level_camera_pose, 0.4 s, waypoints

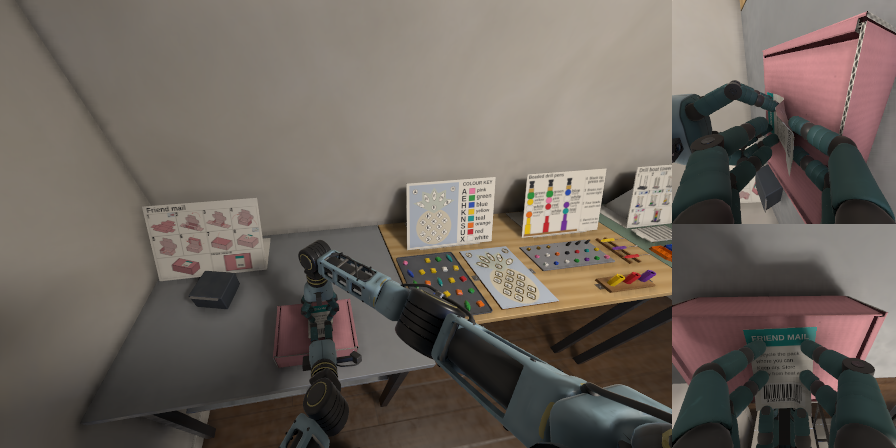R -48 662 346, 3 98 -20, 99 -1 11, 35, tips 19 -26 131, 19 25 131, -19 25 131, -19 -25 131. L -42 654 282, -10 53 84, 6 85 -52, 20, tips 19 12 131, 19 -24 130, -19 -21 131, -19 14 132. Base. Camera 1545, 0 65 76, 100 0 0
R488666337503598480599499511035t500500500i500500500m500500500r500500500 L490664321490553584506585448020t500500500i500500500m500500500r500500500 B500500500

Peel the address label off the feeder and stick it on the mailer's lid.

R488667336502598479599500511033t499500501i500498500 L489664321493573568510568427019t499495500i500497500m500495500r500496499
